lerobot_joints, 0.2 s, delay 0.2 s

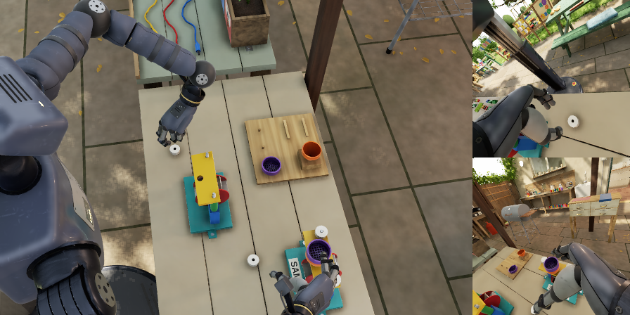R joints 16 80 -28 116 -84 27 -140, 500 -262 303, 7 76 -64, 100 -9 0, 96, tips 15 -12 123, 21 106 124, 4 106 125, -13 107 122, -28 104 102. L joints 76 51 -106 86 113 -85 -130, 406 291 110, 0 0 -100, 94 35 0, 44, tips 15 -17 125, 24 -77 125, 7 -76 125, -10 -40 66, -21 -39 60. Torso joints 791. Base. Camera 189 -553 1403, 23 46 -86, 91 -41 2
{"right_j1.pos": 16.3, "right_j2.pos": 80.2, "right_j3.pos": -27.9, "right_j4.pos": 115.7, "right_j5.pos": -83.7, "right_j6.pos": 26.6, "right_j7.pos": -140.0, "right_grip.pos": 100, "right_thumb_x.pos": 15.0, "right_thumb_y.pos": -12.1, "right_thumb_z.pos": 123.1, "right_index_x.pos": 21.1, "right_index_y.pos": 105.7, "right_index_z.pos": 124.2, "right_middle_x.pos": 4.0, "right_middle_y.pos": 106.3, "right_middle_z.pos": 125.3, "right_ring_x.pos": -12.5, "right_ring_y.pos": 106.7, "right_ring_z.pos": 121.6, "right_little_x.pos": -28.1, "right_little_y.pos": 104.4, "right_little_z.pos": 102.2, "left_j1.pos": 75.9, "left_j2.pos": 50.9, "left_j3.pos": -106.4, "left_j4.pos": 86.5, "left_j5.pos": 113.2, "left_j6.pos": -84.5, "left_j7.pos": -130.1, "left_grip.pos": 46, "left_thumb_x.pos": 15.1, "left_thumb_y.pos": -16.8, "left_thumb_z.pos": 124.5, "left_index_x.pos": 23.7, "left_index_y.pos": -76.5, "left_index_z.pos": 125.2, "left_middle_x.pos": 6.7, "left_middle_y.pos": -76.1, "left_middle_z.pos": 124.9, "left_ring_x.pos": -9.9, "left_ring_y.pos": -40.1, "left_ring_z.pos": 66.4, "left_little_x.pos": -21.3, "left_little_y.pos": -38.8, "left_little_z.pos": 59.6, "t1.pos": 791.4, "forward.pos": 0.0, "left.pos": 0.0, "turn_left.pos": 0.0}

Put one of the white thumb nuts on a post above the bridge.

{"right_j1.pos": 16.2, "right_j2.pos": 80.2, "right_j3.pos": -27.9, "right_j4.pos": 115.6, "right_j5.pos": -83.5, "right_j6.pos": 26.6, "right_j7.pos": -140.2, "right_grip.pos": 100, "right_thumb_x.pos": 14.9, "right_thumb_y.pos": -12.0, "right_thumb_z.pos": 123.1, "right_index_x.pos": 21.1, "right_index_y.pos": 105.6, "right_index_z.pos": 124.3, "right_middle_x.pos": 3.9, "right_middle_y.pos": 106.3, "right_middle_z.pos": 125.3, "right_ring_x.pos": -12.6, "right_ring_y.pos": 106.7, "right_ring_z.pos": 121.6, "right_little_x.pos": -28.2, "right_little_y.pos": 104.3, "right_little_z.pos": 102.2, "left_j1.pos": 70.0, "left_j2.pos": 51.4, "left_j3.pos": -105.4, "left_j4.pos": 81.3, "left_j5.pos": 114.4, "left_j6.pos": -78.0, "left_j7.pos": -129.2, "left_grip.pos": 46, "left_thumb_x.pos": 15.2, "left_thumb_y.pos": -16.8, "left_thumb_z.pos": 124.5, "left_index_x.pos": 23.7, "left_index_y.pos": -76.6, "left_index_z.pos": 125.2, "left_middle_x.pos": 6.6, "left_middle_y.pos": -75.8, "left_middle_z.pos": 125.4, "left_ring_x.pos": -10.0, "left_ring_y.pos": -40.0, "left_ring_z.pos": 66.8, "left_little_x.pos": -20.6, "left_little_y.pos": -38.8, "left_little_z.pos": 59.3, "t1.pos": 791.3, "forward.pos": 0.2, "left.pos": 0.0, "turn_left.pos": 0.0}
